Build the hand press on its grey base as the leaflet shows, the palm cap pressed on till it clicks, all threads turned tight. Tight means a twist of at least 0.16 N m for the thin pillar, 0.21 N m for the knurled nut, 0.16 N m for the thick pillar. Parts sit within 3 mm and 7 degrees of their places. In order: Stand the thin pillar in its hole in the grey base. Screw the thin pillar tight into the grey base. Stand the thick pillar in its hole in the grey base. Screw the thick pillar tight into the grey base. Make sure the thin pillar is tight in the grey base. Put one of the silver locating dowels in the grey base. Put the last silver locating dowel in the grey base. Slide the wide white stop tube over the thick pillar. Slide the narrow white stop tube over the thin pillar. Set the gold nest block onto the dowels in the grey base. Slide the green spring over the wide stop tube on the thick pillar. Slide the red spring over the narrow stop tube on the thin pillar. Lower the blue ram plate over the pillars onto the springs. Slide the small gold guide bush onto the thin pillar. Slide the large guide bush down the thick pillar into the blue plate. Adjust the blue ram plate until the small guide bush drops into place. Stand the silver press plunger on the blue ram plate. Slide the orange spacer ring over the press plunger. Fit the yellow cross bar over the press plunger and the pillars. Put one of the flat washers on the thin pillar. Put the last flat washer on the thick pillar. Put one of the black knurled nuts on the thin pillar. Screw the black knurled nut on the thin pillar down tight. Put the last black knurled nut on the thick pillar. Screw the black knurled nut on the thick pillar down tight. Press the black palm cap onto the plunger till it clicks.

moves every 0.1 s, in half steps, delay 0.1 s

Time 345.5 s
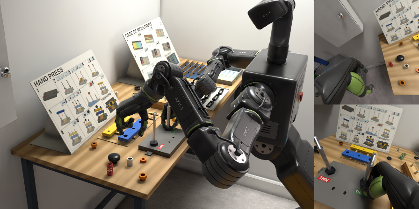C525 R514697611480590462411499545011t515528624i515565626m507545563r490543556l478541551e577649690 L483649514500600501600500490026t515482624i515425625m506457574r490460566l478461560e543635453

R500486500500446496500t500498500i500502500
R498484501499422498500t500496500i500504500e532440529
R496488502498420501500t500491500i501507499m500499503r500499502l500499502
R496492500498430501500t500494500m499499506r500499504l500499503
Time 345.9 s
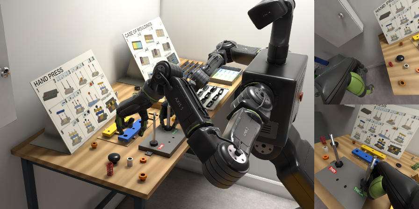C525 R515695611500591458400502504017t515525624i514570626m507545563r490543556l478541551e582638695 L483649514500600501600500490026t515482624i515425625m506457574r490460566l478461560e543635453

R496494500498440501500i501505499r500497505l501497504
R494494501498448501500i500501500m499500506r500499506l501499505
R495496503500452500500i500499500m500500506
R498498501500452500500i500498500r500501503l500500503
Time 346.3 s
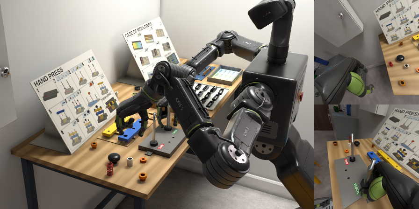C525 R514695611517591461407501462024t515520624i515575625m506544570r490540562l479539556e579632693 L483649514500600501600500490026t515482624i515425625m506457574r490460566l478461560e543635453

R499500498500442500500r500500502
R498500496500430500500r500500502l500500502
R497498495498414501500
R497496493497404499500r500500501
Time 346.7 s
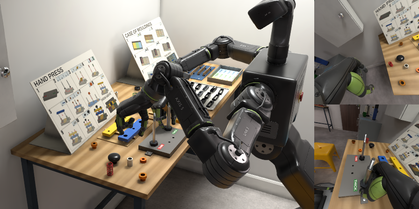C525 R514695611533591473434502425023t515520624i515574625m506544574r490540565l479539559e571641687 L483649514500600501600500490026t515482624i515425625m506457574r490460566l478461560e543635453

R498498492497398499500e411516410
R502498490498394501500e410500394
R503498492501394502500e416494383
R506498493501394502500
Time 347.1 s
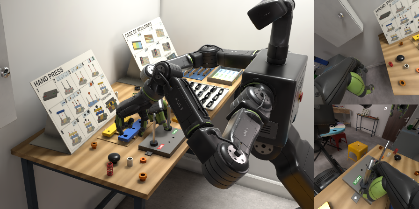C525 R513695610543590500503499400023t515520624i515574625m506544574r490540566l478539560e552643666 L483649514500600501600500490026t515482624i515425625m506457574r490460566l478461560e543635453

R506498495502394499500
R506500495503394501500e454484380
R509508496503394501500e468478396
R508516498503402501500e480472416
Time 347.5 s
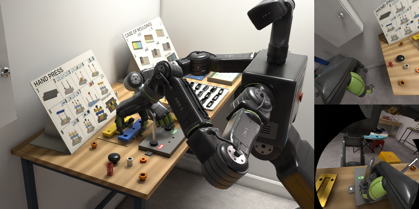C525 R514695609530591529572498431023t515520624i515574625m506544574r490540566l479539560e543641642 L483649514500600501600500490026t515482624i515425625m506457574r490460566l478461560e543635453

R507512501503438501500e488480451
R504502503501476502500e497490484
hold
R502500504500500500500
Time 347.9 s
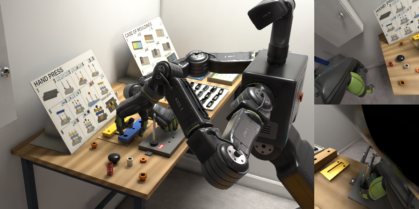C525 R514697609517591539593499462023t515520624i515574625m506544574r490540566l479539560e542638637 L483649514500600501600500490026t515482624i515425625m506457574r490460566l478461560e543635453

hold
hold
R502496499501502502500t500504500i500496500
R501496502500504504500
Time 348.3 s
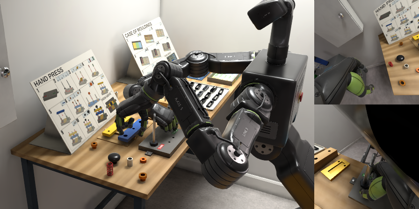C525 R514698609517590539593499462023t515520624i515574625m506544574r490540566l479539560e542638636 L483649514500600501600500490026t515482624i515425625m506457574r490460566l478461560e543635453

R501496502499504503500t500504500i500496500
R501496502500506500500t499504500i499496500
R501498502500514500500i499496500e502514504
R501498502500528500500t500504500i500495500
